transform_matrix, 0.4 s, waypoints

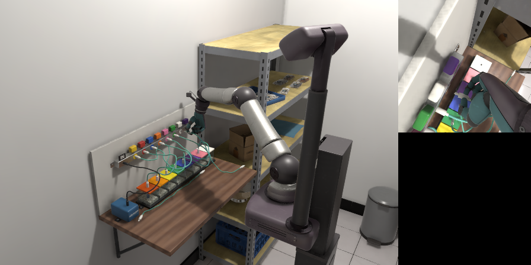R 687 -238 1072, 24 69 -68, 1 -70 -71, 0, tips 18 35 106, 19 56 107, 7 45 62, -10 43 55, -22 42 51. Base. Camera -328 1153 1854, 51 -76 -41, -83 -56 0
matrix: 0.970 0.012 0.241 0.687 -0.163 -0.705 0.691 -0.238 0.178 -0.709 -0.682 1.072; gripper: 0.000; thumb: 0.018 0.035 0.106; index: 0.019 0.056 0.107; middle: 0.007 0.045 0.062; ring: -0.010 0.043 0.055; little: -0.022 0.042 0.051
base: 0.000 0.000 0.000

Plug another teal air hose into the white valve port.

matrix: 0.970 0.012 0.245 0.699 -0.165 -0.707 0.688 -0.240 0.181 -0.707 -0.683 1.066; thumb: 0.019 0.042 0.103; index: 0.020 0.049 0.103; middle: 0.007 0.045 0.063; ring: -0.011 0.043 0.055; little: -0.022 0.041 0.051
